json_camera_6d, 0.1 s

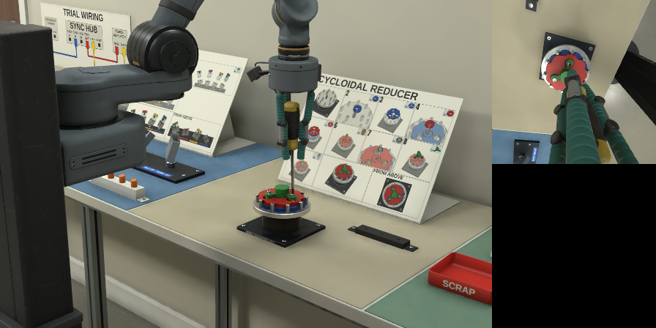R 95 -25 1545, 0 95 31, 25 30 -92, 26. Base. Camera 655, 1 -95 -32
{"arm": {"position": [0.095, -0.025, 1.545], "rotation": [0.969, -0.075, 0.236, 0.247, 0.305, -0.920], "gripper": 0.026}, "base": [0.000, 0.000, 0.000]}

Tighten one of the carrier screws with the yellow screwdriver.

{"arm": {"position": [0.098, -0.023, 1.548], "rotation": [0.963, 0.083, -0.258, -0.271, 0.307, -0.912], "gripper": 0.000}, "base": [0.000, 0.000, 0.000]}
